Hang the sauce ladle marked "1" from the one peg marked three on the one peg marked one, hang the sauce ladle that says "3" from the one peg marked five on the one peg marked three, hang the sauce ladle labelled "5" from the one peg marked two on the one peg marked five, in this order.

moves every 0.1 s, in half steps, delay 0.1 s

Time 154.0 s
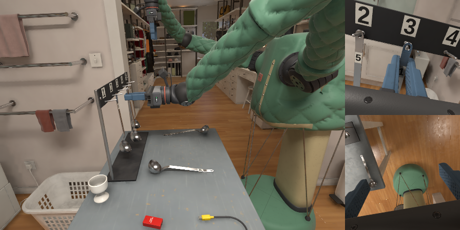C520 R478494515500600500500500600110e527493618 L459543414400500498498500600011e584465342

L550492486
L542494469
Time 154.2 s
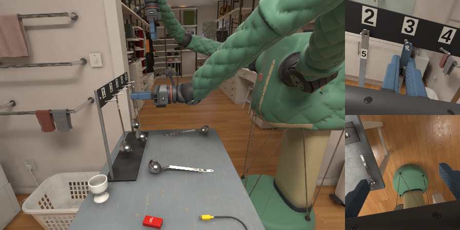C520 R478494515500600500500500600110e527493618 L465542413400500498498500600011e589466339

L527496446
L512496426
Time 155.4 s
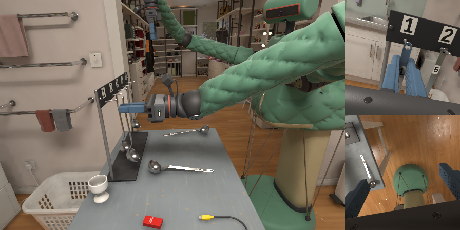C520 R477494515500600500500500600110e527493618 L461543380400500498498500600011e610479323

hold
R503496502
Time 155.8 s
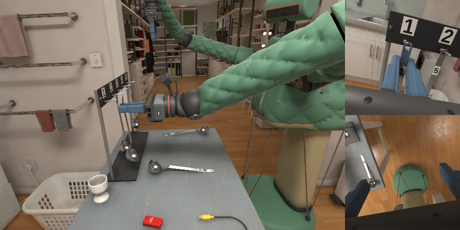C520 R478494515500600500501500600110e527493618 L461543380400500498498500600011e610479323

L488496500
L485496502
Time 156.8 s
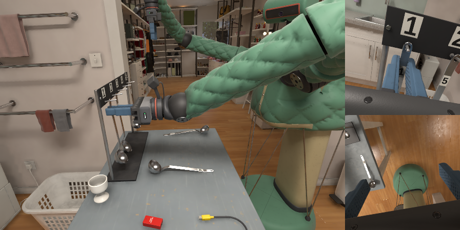C520 R478494515500600500501500600110e527493618 L452544380400500498498500600011e602478326

hold
L502496501497500501520
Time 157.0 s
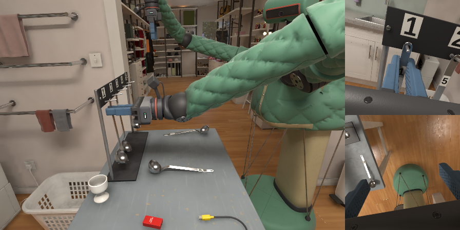C520 R478494515500600500500500600110e527493618 L452544380400500498498499600011e602478326

hold
L503496502500500500500
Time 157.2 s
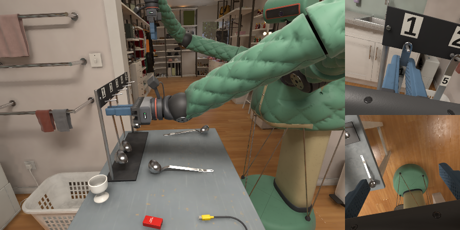C520 R478494515500600500500500600110e527493618 L452544380400500498498501600030e601478327

hold
hold
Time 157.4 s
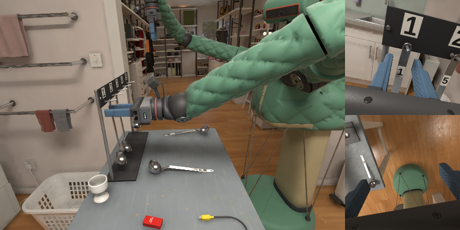C520 R478494515500600500500500600110e527493618 L452544380400500498498500600031e602478326

hold
hold
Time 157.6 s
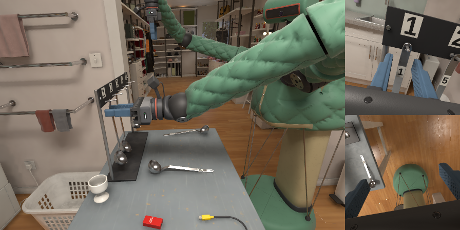C520 R478494515500600500500500600110e527493618 L452544380400500498498500600031e602478326

hold
hold
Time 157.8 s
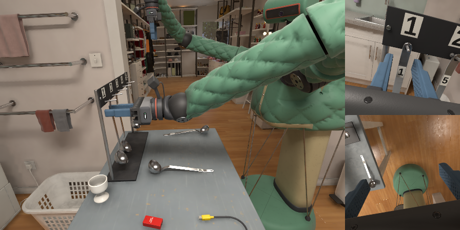C520 R478494515500600500500500600110e527493618 L452544380400500498498500600031e602478326

L512494503
L526494504
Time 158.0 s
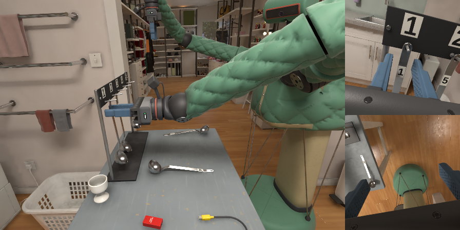C520 R477494515500600500500500600110e527493618 L453544380400500498498500600031e602478326

L544494505
L557494511
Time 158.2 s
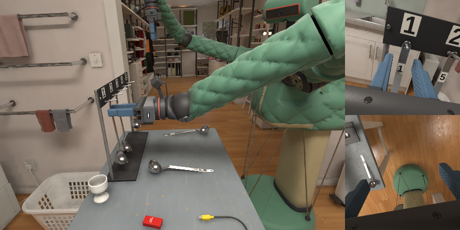C520 R478494515500600500500500600110e527493618 L457544380400500498498500600031e606479324

L552492526
L537492548
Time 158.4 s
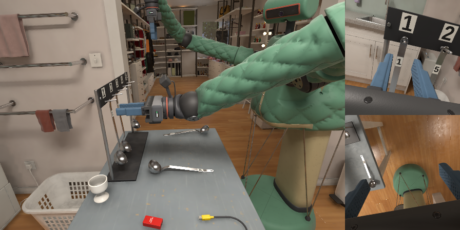C520 R478493515500600500501500600110e527493618 L463544382400500498498500600031e610480323

L515494572e447468531
L505494594e421460546
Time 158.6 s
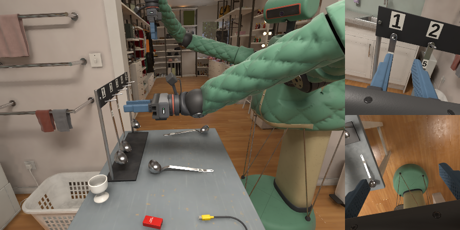C520 R478493515500600500501500600110e527493618 L464543389400500498498500600031e606476326

L501492608500502500500e410458558
L500492609
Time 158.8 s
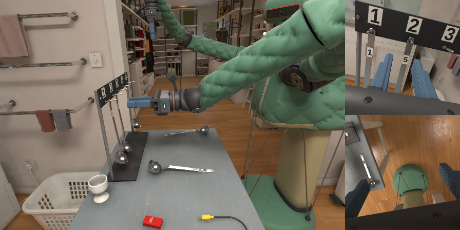C520 R477494515500600500500500600110e527493618 L464543400400500498498500600031e598471332

L500492612
L500490612
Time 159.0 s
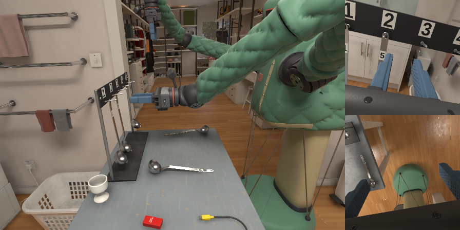C520 R477494515500600500500500600110e527493618 L464542412400500499499500600031e589467338

L502490613e409488562
L502490613e412508554
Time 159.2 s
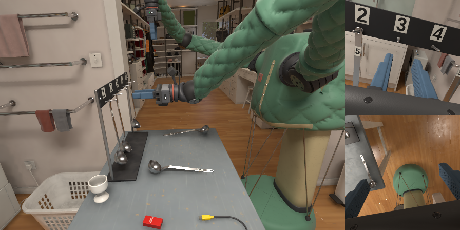C520 R478494515500600500500500600110e527493618 L464542424400500499499500600031e580464345

R502498501 L500494605e417526541
L500492598e422528542
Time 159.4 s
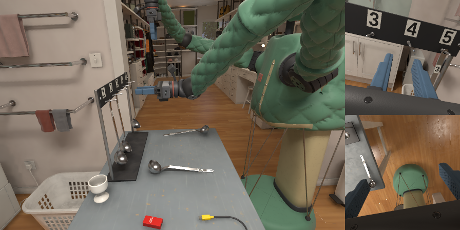C520 R478494515500600500501500600110e527493618 L464541436400500498498500600031e573466349

L500494582e433514546
L500494563e446500547
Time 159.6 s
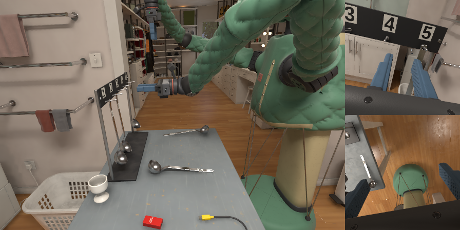C520 R477494515500600500500500600110e527493617 L464541445400500498498500600031e566467354

R504496505 L494496538e460510527
L489496519e473524507
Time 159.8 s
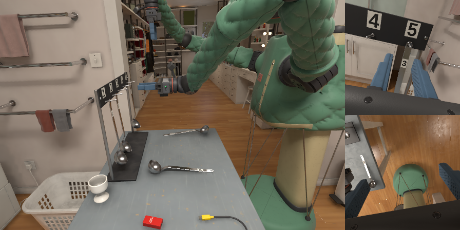C520 R478494515500600500500500600110e527493617 L463541449400500498498500600031e563467357

L492498505e483522501
R503498499 L497498501e488512504
